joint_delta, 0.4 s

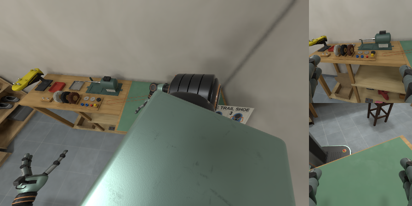R joints -21 46 87 94 -73 -20, 312 -335 921, 5 70 -71, 100 -2 5, 126, tips 0 -75 146, 12 74 147, -12 74 147. L joints 5 12 87 86 -53 -1, 588 133 1075, 62 -76 -19, -78 -58 -20, 126, tips 0 75 145, 12 -74 147, -12 -74 147. Torso joints 901. Base. Head -62 57. Camera 85 -63 1649, 25 -48 -84, -89 -46 0

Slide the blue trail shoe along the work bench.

R365473646178508651500i500500500m500500500 B500500500 E501500
